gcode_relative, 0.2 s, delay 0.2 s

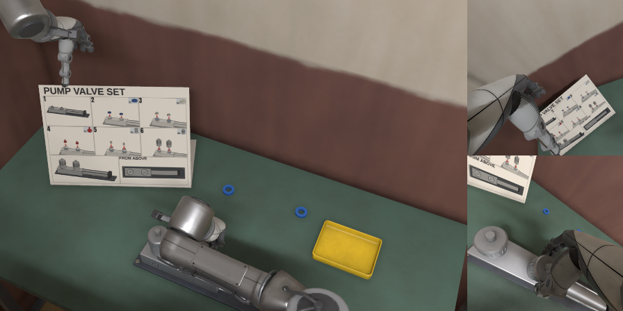R 461 -350 113, -28 11 -95, 89 -34 -30, 59, tips 12 13 134, 26 88 136, 7 88 135, -11 44 71. L 695 -44 480, 0 0 -100, -100 0 0, 104, tips 9 10 133, 25 -112 135, 6 -113 135, -11 -113 131. Camera -149 -529 1227, 64 10 -76, 15 -99 -1

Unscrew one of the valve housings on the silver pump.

T1 G91 G1 X0.1 Y0.1 Z0.0 A0.0 B0.0 C0.0 S53.8
T1 M100 (thumb) 1.0 4.1 0.0
T1 M100 (index) -0.1 -4.4 0.0
T1 M100 (middle) 0.0 -4.1 0.0
T2 G91 G1 X0.0 Y0.1 Z0.0
